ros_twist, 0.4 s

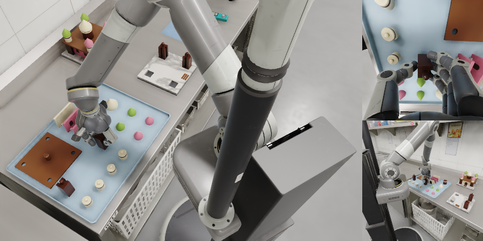R 411 323 66, 1 0 -100, 85 52 1, 26, tips 0 -23 175, 30 19 177, 0 26 179, -30 19 177. Base. Camera -227 360 1031, 49 -28 -83, -49 -87 1

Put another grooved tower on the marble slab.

twist: {linear: {x: 0.046, y: -0.122, z: 0.084}, angular: {x: 0.00, y: 0.00, z: 0.00}}
gripper: {position: 0.011}
thumb: {thumb_x: 0.000, thumb_y: -0.008, thumb_z: 0.004}
index: {index_x: 0.000, index_y: -0.001, index_z: 0.001}
middle: {middle_x: 0.000, middle_y: 0.006, middle_z: 0.003}
ring: {ring_x: 0.000, ring_y: -0.001, ring_z: 0.001}
cmd_vel: {linear: {x: 0.000, y: 0.000}, angular: {z: 0.000}}
